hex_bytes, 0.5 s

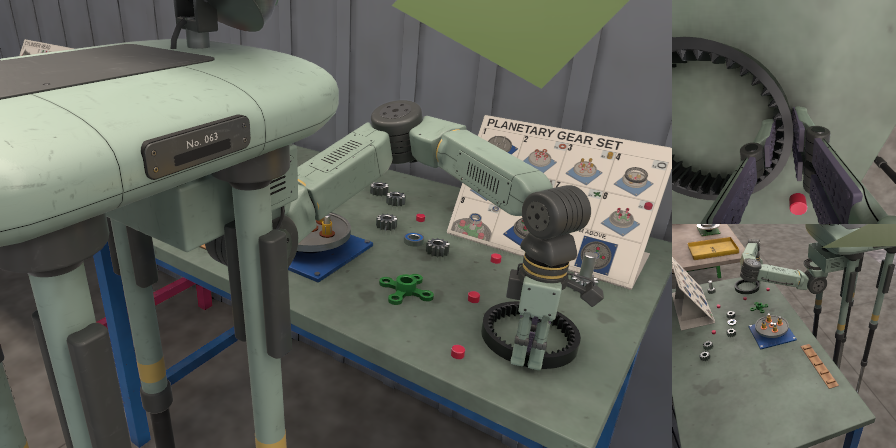R 312 576 722, 0 100 -1, -35 -1 -94, 16. Base. Camera 600, 0 44 90, 100 -1 0

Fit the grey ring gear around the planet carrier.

8017736354EE8087F9FFF800800800
